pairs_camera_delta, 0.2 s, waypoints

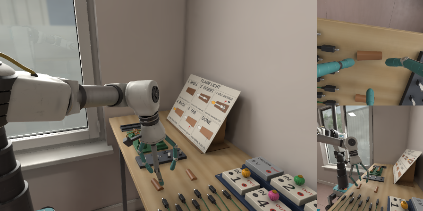R 9 228 710, 17 89 42, 0 -42 91, 68, tips 0 -41 199, 35 20 200, -36 20 200. Base. Camera 492, 0 -95 -33

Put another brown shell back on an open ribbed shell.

position x=+1 y=+3 z=-1 rotation rx=-0.1 ry=+0.0 rz=-0.1 grip=+1 thumb thumb_x=+0 thumb_y=+0 thumb_z=+0 index index_x=+0 index_y=+0 index_z=+0 middle middle_x=+0 middle_y=+0 middle_z=+0 | base forward=+0 left=+0 turn_left=+0.0
